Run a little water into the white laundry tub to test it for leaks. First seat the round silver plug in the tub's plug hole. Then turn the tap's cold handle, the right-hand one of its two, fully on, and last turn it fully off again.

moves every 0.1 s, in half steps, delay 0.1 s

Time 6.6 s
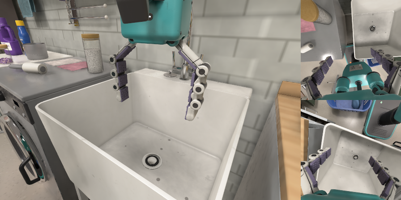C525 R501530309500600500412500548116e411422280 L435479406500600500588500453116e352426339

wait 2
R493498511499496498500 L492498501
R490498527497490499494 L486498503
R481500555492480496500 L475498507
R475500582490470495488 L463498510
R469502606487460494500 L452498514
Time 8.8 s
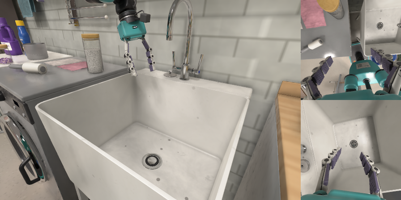C525 R495534393530593477419512443064e431435320 L411479415500600500588500453116e341423333

R531502627487452492500
R537502627485452493495
R542502627485452493500
R546504628485450493495
R552504626487450492500
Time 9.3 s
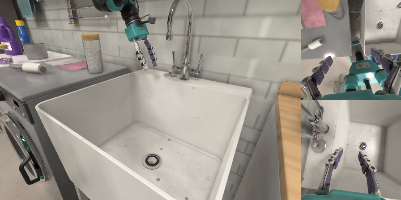C525 R502535418541589479442507419047e435449338 L411479415500600500588500453116e341423333

R554502621487452492497
R550500610487456492500
R544500593489462493500
R534500569492472494500
R524498545497480497500
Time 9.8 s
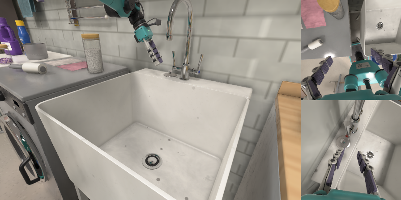C525 R511536438549586483466501406044e439465349 L411479415500600500588500453116e341423333

R512498523
R505496509501494497500
hold
R500496500
hold
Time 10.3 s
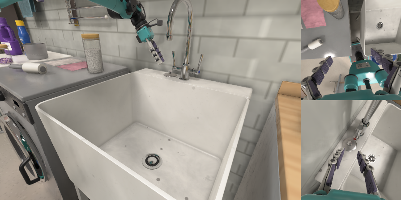C525 R513536442551585485472500404044e440472353 L411479415500600500588500453116e341423333

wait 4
R499494496 L497496497
L496494495
hold
R499494498
hold
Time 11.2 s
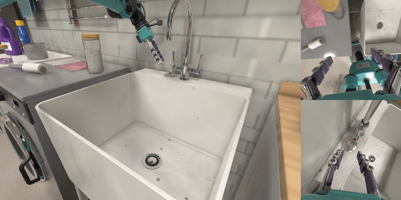C525 R513536442551585486472500404044e440471353 L411479414500600500588500453116e341423333

L499498498
hold
hold
R508504497500500500497
R516514499500500500494
R534528499
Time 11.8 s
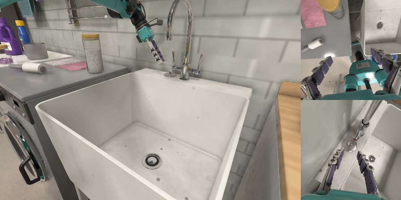C525 R514537442551585485472500404037e440472353 L411479414500600500588500453116e341423333

R546540499500500500497
R550544498
R543542496
R533534493
R525528492
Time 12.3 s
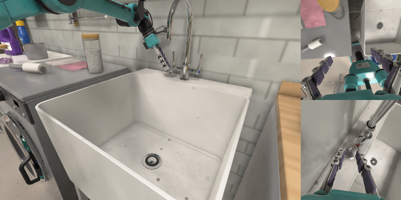C525 R523545442551585485472500404034e445481355 L411479415500600500588500453116e341423333

R514516493
hold
hold
R499498498500500500466
hold
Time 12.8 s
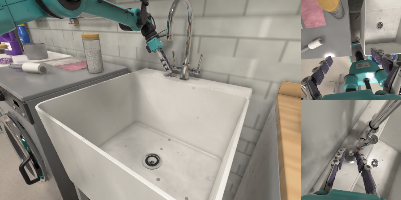C525 R525548442551585485472500404034e446482355 L411479414500600500588500453116e341423333

hold
hold
hold
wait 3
R487488500500502500500
R475482502500504500500
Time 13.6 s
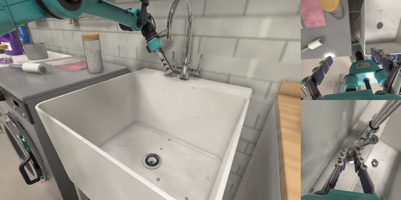C525 R525548442551585485472500404019e446482355 L411479414500600500588500453116e341423333

R449470494500508500500
R426462481500510500500
R411462450500512500500
R407468420500516500500
R415488394500518500500
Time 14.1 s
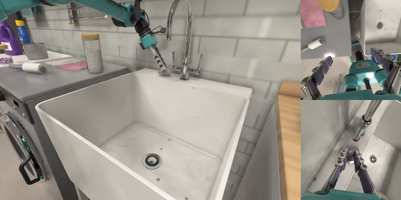C525 R515543440551585483468500405019e441473353 L411479415500600500588500453116e341423333

R429510379499520503500
R453538376499520503500
R478562381499520503500
R501582387498518501500
R514596394498518501500
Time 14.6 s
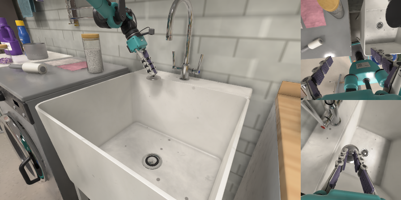C525 R503548416548585477456501410019e435452341 L411479414500600500588500453116e341423333

R517606401498518501500
R514612411501518502500
R506618420501518502500
R501622428501516502500
R495626436498516501500
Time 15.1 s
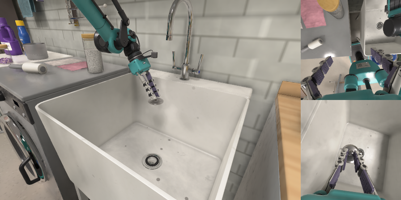C525 R505570398545585472446501416019e441457343 L411479414500600500588500453116e341423333

R493630441498516501500
R489630449500516500500
R484628455500516500500
R483614462500516500500
R485598469501512502500
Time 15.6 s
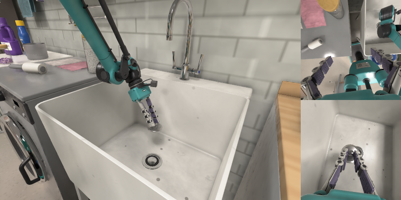C525 R504596387542584467437501422019e446472350 L411479414500600500588500453116e341423333

R488572479501510502500
R493548486
R495526491
R496510495500502500500
hold
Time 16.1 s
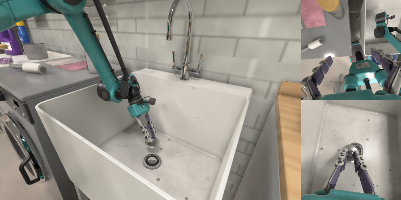C525 R502609384540585465433500426019e448480353 L411479414500600500588500453116e341423333

hold
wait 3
R499502492
R500512481
R500532462
R499548448
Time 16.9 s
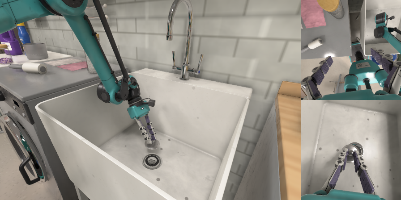C525 R502610382540585465433500426019e449481353 L411479414500600500588500453116e341423333

R500562451
R500564462
R499556479
R501542489
R500530494
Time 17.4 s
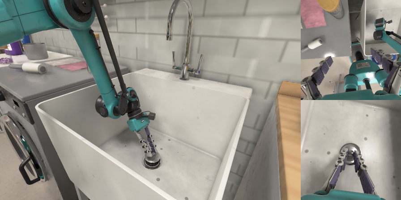C525 R502621375540585465433500426019e452489354 L411479414500600500588500453116e341423333

R501524496
R501520497
R501518497
R501520497
hold
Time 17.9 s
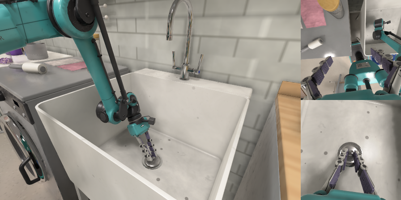C525 R502626374540584464433501426019e452494355 L410479414500600500588500453116e341423333

hold
hold
R501508497
R501502497503500501518
R501500497
hold
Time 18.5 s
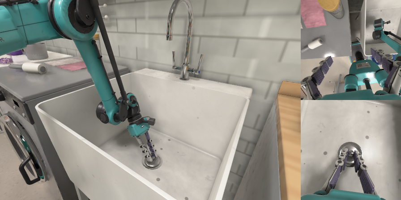C525 R502626374540584464433500426018e452494355 L411479414500600500588500453116e341423333

hold
hold
hold
hold
hold
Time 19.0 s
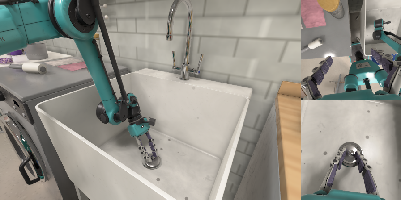C525 R502626374540585465433501426036e452493354 L411479414500600500588500453116e341423333

hold
hold
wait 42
R500488500503498501500
R502470499506498504500
R506438498511496507500
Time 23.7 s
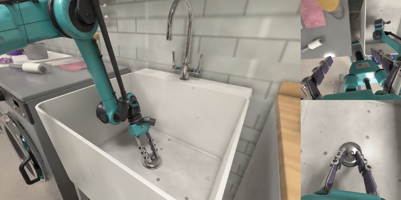C525 R502626374540585465433501426036e453493354 L411479415500600500588500453116e341423333

R513408494516494509500
R525386487521492512500
R540374482526492514500
R552370478528492514500
R559368474528490514497
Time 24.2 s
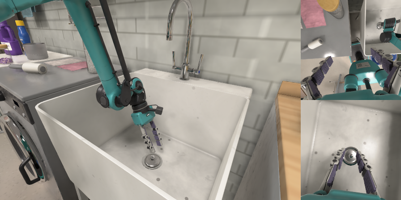C525 R507607373534591477436505423037e455474346 L411479414500600500588500453116e341423333

R560368473528490514500
R563368474528490514500
R564368482528490514500
R564368491530490515500
R567368504530490515500
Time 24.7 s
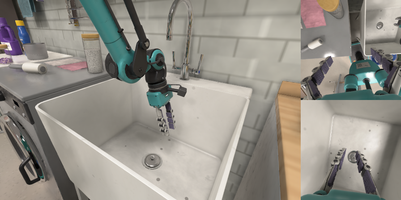C525 R520579368524597499440514421034e455447322 L411479414500600500588500453116e341423333

R567368517530490515500
R568370532530490515500
R567374542530490515500
R568378555532490514500
R566382564532490514500
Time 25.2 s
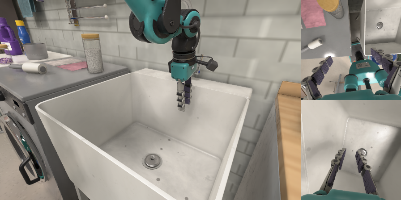C525 R534555374512597520443523421034e453440310 L411479414500600500588500453116e341423333

R565384573532490514500
R563388580530490515500
R562392587530490515500
R559396592530490515497
R556400595530490515500
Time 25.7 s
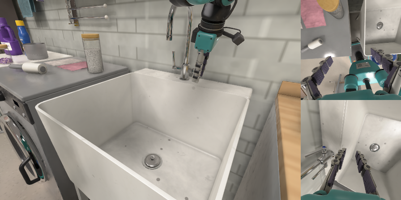C525 R545536387501593538445532423034e458443310 L411479414500600500588500453116e341423333

R554404596530490513500
R549414587525492512500
R541428577523494511500
R528446558518496509500
R518462540
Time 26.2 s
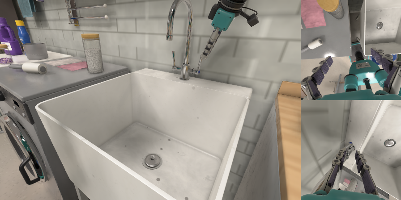C525 R557518405490584553446540426031e471458316 L411479414500600500588500453116e341423333

R508478523509498501500
R502488512
hold
hold
R498496501500500500500
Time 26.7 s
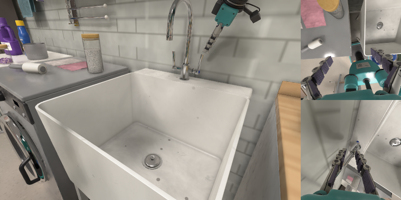C525 R558516408489582556447543427031e473461317 L411479414500600500588500453116e341423333

hold
R496496499
hold
hold
hold
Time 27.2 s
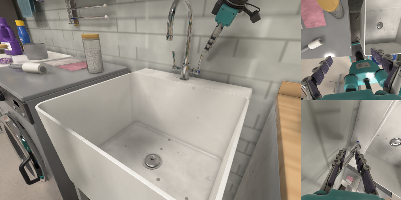C525 R558516408489582556447542427031e473462317 L411479414500600500588500453116e341423333

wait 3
R496496499
hold
hold
R496504506
R494516513
R492532526
R488544534
R488544534
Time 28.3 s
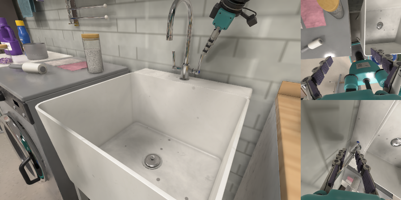C525 R557520411489582556447542427031e473463319 L411479414500600500588500453116e341423333

R490536527
R489522512502500499500
R485512494505500496500
R477506476510500492500
R469506460515500488500
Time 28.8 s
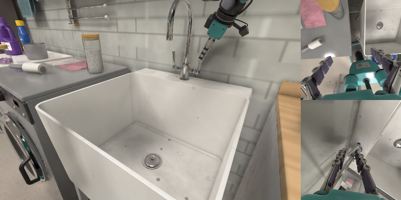C525 R555526414489581557447544428031e473464320 L411479414500600500588500453116e341423333

R464510451520500485500
R458516445525498481497
R458524445530498477500
R461530448533498474497
R465538455535498473500
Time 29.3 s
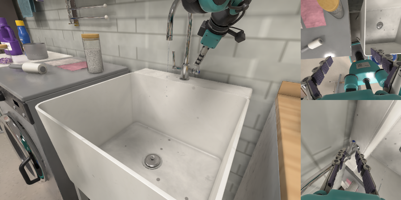C525 R549529405500569572454564439030e463447310 L411479414500600500588500453116e341423333

R469546460537498472497
R473552465537498472500
R477556470536498471497
R482558479535498471500
R487556486533500474500
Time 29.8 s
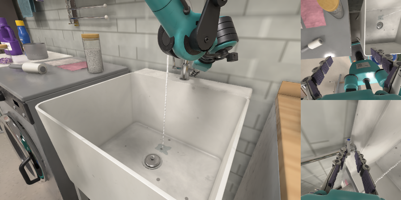C525 R545537400511548587468585457028e464446307 L411479414500600500588500453116e341423333

R490550491528500478500
R494544494521500482500
R497534497514498487500
R497526499508498491500
R497522499
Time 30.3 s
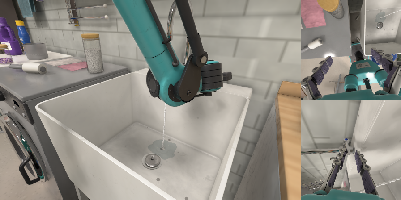C525 R544544398517528595481595476030e472455309 L411479414500600500588500453116e341423333

hold
R497520499494498500500
R497520499492498501506
R497518499492498501500
hold
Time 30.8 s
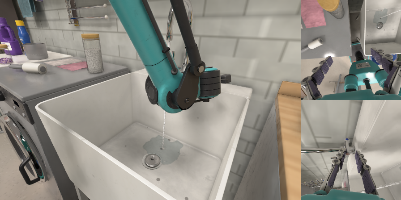C525 R544544399518524595483596479031e474458310 L410479414500600500588500453116e341423333

hold
hold
hold
hold
hold
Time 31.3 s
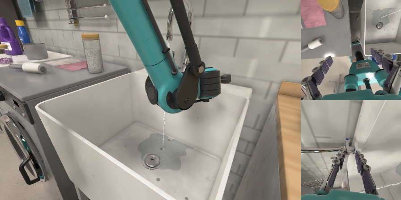C525 R544544399518524595483596479031e474458310 L410479414500600500588500453116e341423333

hold
hold
R498510501491498503500
R501500502489498504500
R502482506487498505500
